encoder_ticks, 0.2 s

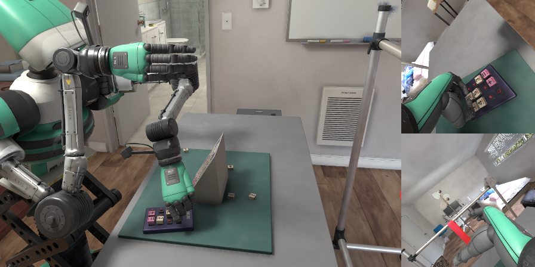R joints 64 2 -25 133 5 -91 99, 498 8 440, 55 83 -13, 84 -53 15, 96, tips 15 -12 123, 21 106 124, 4 106 125, -13 107 122, -28 104 102. L joints 105 26 -99 104 70 -62 21, 500 -30 38, 9 29 -95, -51 84 20, 5, tips 18 -33 106, 18 -60 109, 7 -44 64, -10 -42 57, -22 -42 52. Torso joints 176. Camera 837 -592 575, -39 81 -43, 91 42 -4
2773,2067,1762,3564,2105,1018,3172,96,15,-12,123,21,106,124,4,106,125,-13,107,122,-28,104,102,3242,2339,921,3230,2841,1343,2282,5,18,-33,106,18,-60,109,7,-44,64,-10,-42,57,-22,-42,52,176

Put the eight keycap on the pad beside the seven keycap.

2773,2067,1763,3564,2105,1018,3172,96,15,-12,123,21,106,124,4,106,125,-13,107,122,-28,104,102,3242,2338,921,3230,2841,1343,2281,0,18,-36,105,18,-56,107,7,-44,65,-11,-42,57,-21,-41,53,176
